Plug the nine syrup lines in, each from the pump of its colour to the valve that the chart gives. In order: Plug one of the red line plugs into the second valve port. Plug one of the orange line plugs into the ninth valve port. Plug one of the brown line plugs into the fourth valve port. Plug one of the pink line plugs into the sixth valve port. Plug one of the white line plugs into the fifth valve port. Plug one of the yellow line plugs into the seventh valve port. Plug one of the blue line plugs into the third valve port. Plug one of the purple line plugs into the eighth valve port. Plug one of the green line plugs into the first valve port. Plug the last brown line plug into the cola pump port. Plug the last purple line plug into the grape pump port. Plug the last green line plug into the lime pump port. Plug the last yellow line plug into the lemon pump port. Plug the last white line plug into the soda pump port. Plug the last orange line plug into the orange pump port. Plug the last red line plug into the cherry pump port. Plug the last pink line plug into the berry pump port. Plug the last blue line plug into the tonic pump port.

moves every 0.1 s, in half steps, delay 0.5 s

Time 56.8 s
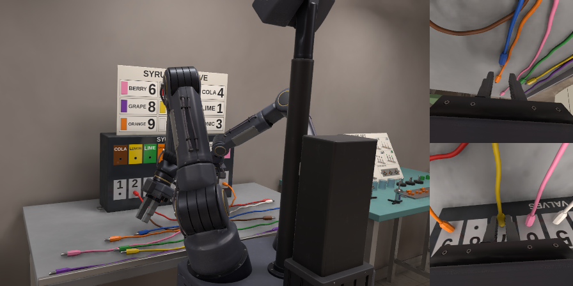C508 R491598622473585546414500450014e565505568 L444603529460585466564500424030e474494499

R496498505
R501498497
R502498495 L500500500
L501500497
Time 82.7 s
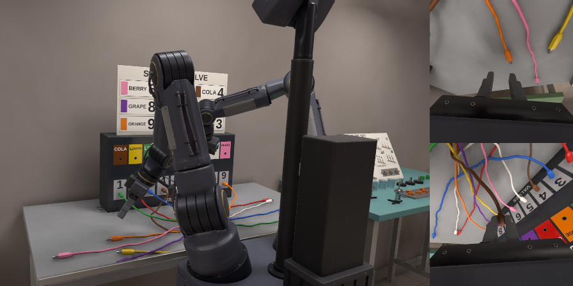C508 R481565580488587549404477517015e562490541 L431597517448585495511500401030e471486471

R394492484504462512500 L519508438499464498500
R396496488504462512500 L519508438500464500500
R403502493503466510500 L517508443498468501500
R410506496502470508500 L517508448498470501500
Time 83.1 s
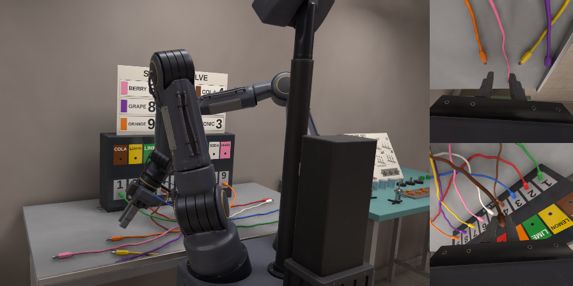C508 R457561575469584544405471489015e551494543 L434599503451585480538500408030e471486469

R427510503501478506500 L516506457500474500500
R444512505501486506500 L514504463500480500500
R458514507 L513504466500488500500
R472510506501498502500 L510504472500496500500
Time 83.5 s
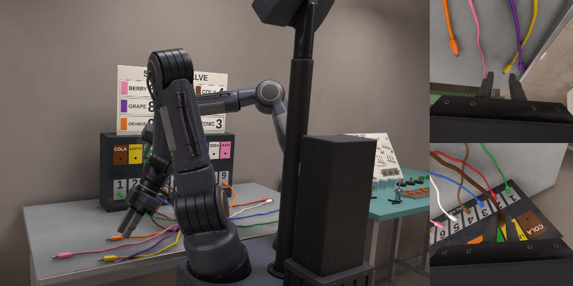C508 R434561572452581535414465463015e539502547 L438601490458585468561500421030e471486466

R488504504 L507502483
R500500500
hold
hold
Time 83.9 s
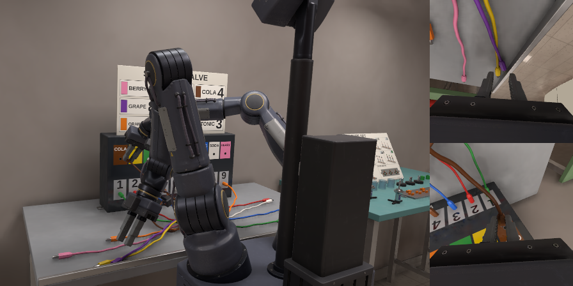C508 R420564573446579530420463453015e529510549 L441602482463585462572500431030e470486463

hold
hold
hold
R503498501 L504498500
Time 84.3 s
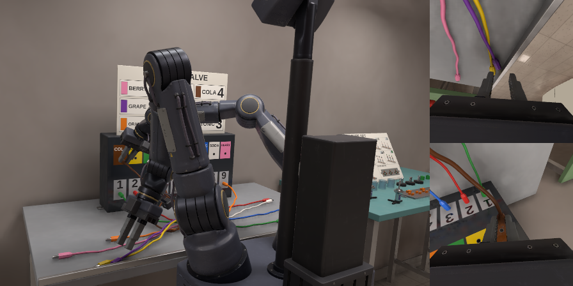C508 R418565573446578530420463453015e528512549 L442603479464585462573500431030e470486461

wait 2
R503496501 L502498499
R502496508
R501494515
R500496516
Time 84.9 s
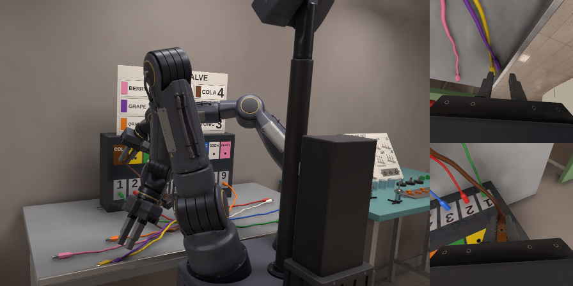C508 R418565573446578530420463453015e528512549 L442603480464585462573500431030e470486461

R496498514
R495500512
R496498509
R498496505
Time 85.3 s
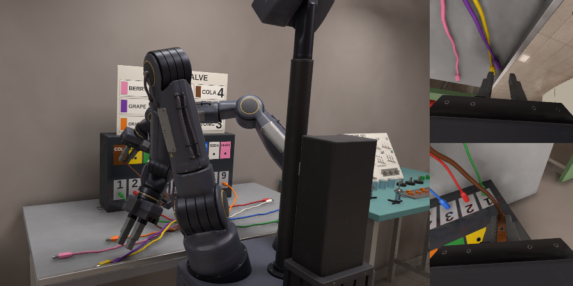C508 R417564575446578530420463453015e527513550 L442603480464585462573500431030e470486461

hold
hold
hold
hold
